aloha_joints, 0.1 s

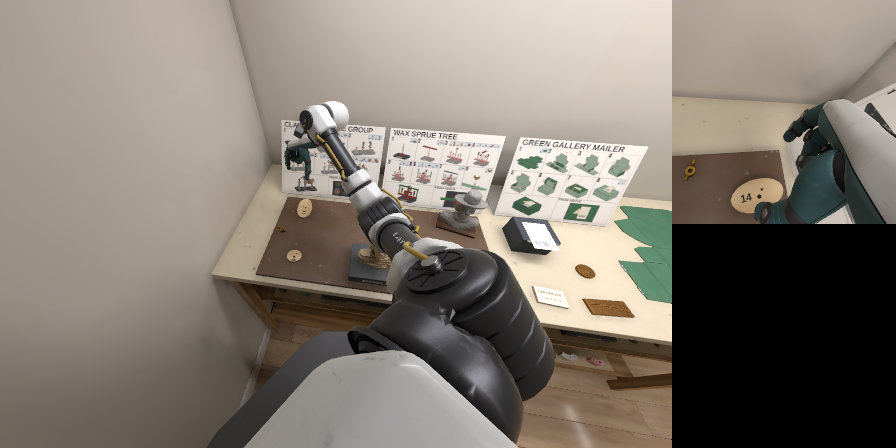R joints 40 35 81 49 -87 -3, 577 -407 230, -3 24 -97, 99 10 -1, 47, tips 15 4 124, 15 89 125, 6 43 74, -10 40 66, -21 39 60. Torso joints 446. Base. Head -45 50. Camera 49 -60 694, 45 -45 -77, -71 -71 0
[0.690, 0.608, 1.411, 0.861, -1.518, -0.048, 0.49, 0.015, 0.004, 0.124, 0.015, 0.089, 0.125, 0.006, 0.043, 0.074, -0.010, 0.040, 0.066, -0.021, 0.039, 0.060, 0.446, 0.000, 0.000, 0.000, -0.787, 0.871]

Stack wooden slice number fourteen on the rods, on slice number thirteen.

[0.683, 0.614, 1.423, 0.866, -1.517, -0.041, 0.49, 0.015, 0.004, 0.124, 0.016, 0.089, 0.125, 0.006, 0.043, 0.074, -0.010, 0.041, 0.066, -0.021, 0.039, 0.060, 0.446, 0.030, 0.000, 0.057, -0.786, 0.872]
